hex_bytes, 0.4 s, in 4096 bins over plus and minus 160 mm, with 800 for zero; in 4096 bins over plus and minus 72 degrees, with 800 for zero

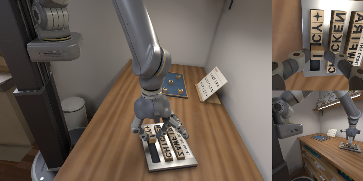R 78 413 369, 12 99 2, 98 -12 15, 22, tips 0 -24 176, 30 111 168, 0 21 178, -30 111 167. Base. Camera 484, 3 53 85, 100 -5 0

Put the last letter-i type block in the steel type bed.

8147E08BB800800800F39800800800800800800800800800800800800800800800
